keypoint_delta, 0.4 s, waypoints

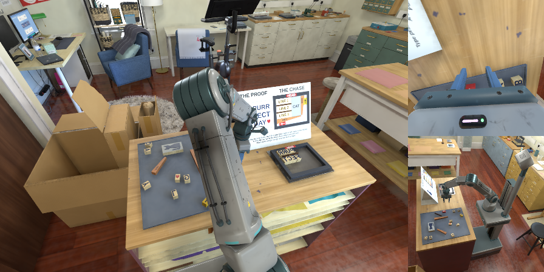R 151 634 576, 0 100 -1, 11 -1 -99, 44. Base. Camera 719, 0 67 75, 100 0 0

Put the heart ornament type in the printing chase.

R386500471504500500497500499 B500500500
